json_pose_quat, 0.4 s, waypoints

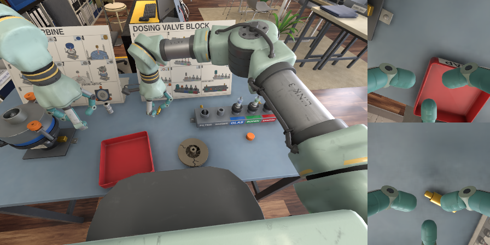R 530 61 35, -1 0 -100, 94 -33 -1, 30, tips 0 -23 133, 20 11 132, -19 12 133. L 413 268 135, 0 0 -100, 85 -53 0, 33, tips 0 25 133, 22 -12 132, -21 -12 132. Base. Head -6 52. Camera 101 -6 489, 61 -6 -79, -10 -99 0
{"right": {"position": [0.530, 0.061, 0.035], "rotation": [0.003, -0.816, -0.577, 0.002], "gripper": 0.030, "thumb": [0.000, -0.023, 0.133], "index": [0.020, 0.011, 0.132], "middle": [-0.019, 0.012, 0.133]}, "left": {"position": [0.413, 0.268, 0.135], "rotation": [0.000, 0.876, 0.483, -0.002], "gripper": 0.033, "thumb": [0.000, 0.025, 0.133], "index": [0.022, -0.012, 0.132], "middle": [-0.021, -0.012, 0.132]}, "base": [0.000, 0.000, 0.000], "head": [-0.102, 0.908]}

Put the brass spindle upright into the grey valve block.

{"right": {"position": [0.531, 0.062, -0.001], "rotation": [0.002, -0.816, -0.578, 0.001], "middle": [-0.019, 0.011, 0.132]}, "left": {"thumb": [0.000, 0.024, 0.133]}, "head": [-0.100, 0.908]}
